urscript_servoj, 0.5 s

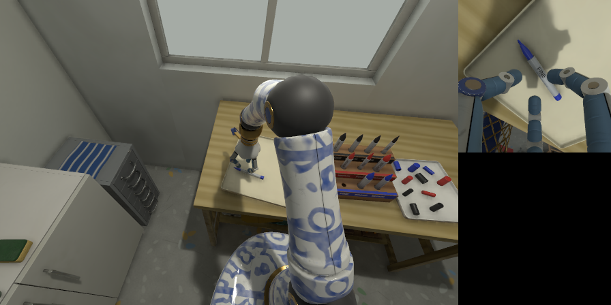R joints -25 35 -7 106 7 39 93, 488 157 67, 0 1 -100, 19 -98 -1, 36, tips 0 -26 147, 23 13 147, -22 13 147. Torso joints 534. Base. Camera 14 161 751, 61 8 -79, 13 -99 0
servoj([-0.4397, 0.6195, -0.1199, 1.8475, 0.1285, 0.6793, 1.6174])
rq_move(190)
set_thumb([0.000, -0.026, 0.147])
set_index([0.023, 0.013, 0.147])
set_middle([-0.022, 0.013, 0.147])
set_torso([0.534])
set_base([0.000, 0.000, 0.0000])

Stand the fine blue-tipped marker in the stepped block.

servoj([-0.4389, 0.6579, -0.1133, 1.8604, 0.1384, 0.6281, 1.6131])
set_index([0.022, 0.013, 0.147])
set_middle([-0.023, 0.013, 0.147])
set_base([0.000, 0.000, 0.0004])
